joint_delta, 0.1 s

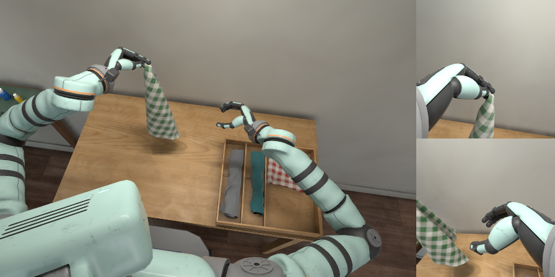R joints 35 65 -29 121 73 -41 95, 486 -135 312, 8 88 -47, 100 -9 0, 44, tips 13 11 104, 18 68 105, 3 68 105. L joints 64 48 -28 126 66 -97 141, 510 75 468, 43 -74 -53, -90 -42 -14, 0, tips 11 -44 103, 18 -41 105, 1 -42 106. Torso joints 311. Base. Camera 49 -130 985, 47 3 -88, 14 -99 3

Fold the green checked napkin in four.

R500498500501498500500499t500500500i500499500m500500500 L501500500500501499500500t506477487i497520489m503510494 B500500500
